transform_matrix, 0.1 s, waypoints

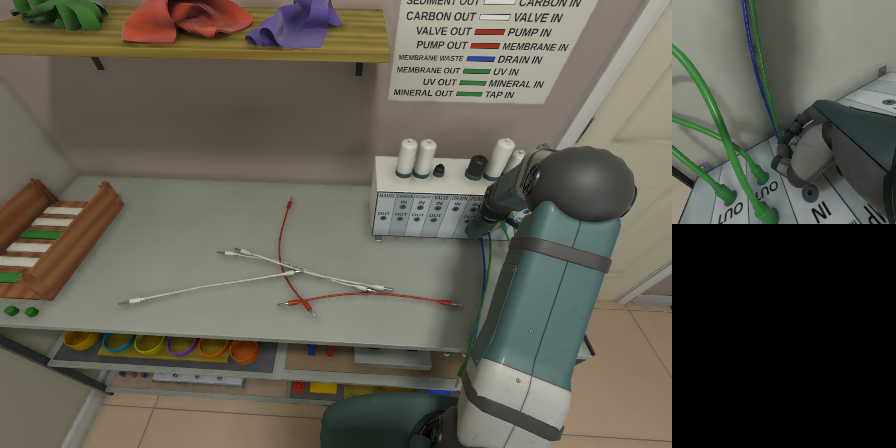R 620 -258 879, 45 -68 -58, 2 66 -75, 0, tips 18 38 105, 19 54 107, 7 45 63. Base. Head 2 48. Camera 18 176 1559, 67 2 -74, 4 -100 0
matrix: -0.891 0.017 0.454 0.620 -0.333 0.656 -0.677 -0.258 -0.309 -0.755 -0.579 0.879; gripper: 0.000; thumb: 0.018 0.038 0.105; index: 0.019 0.054 0.107; middle: 0.007 0.045 0.063
base: 0.000 0.000 0.000
head: 0.036 0.839

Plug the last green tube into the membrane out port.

matrix: -0.894 0.010 0.448 0.632 -0.331 0.660 -0.675 -0.260 -0.302 -0.752 -0.586 0.879; thumb: 0.021 0.059 0.092; index: 0.023 0.035 0.093; middle: 0.007 0.044 0.063
head: 0.032 0.837
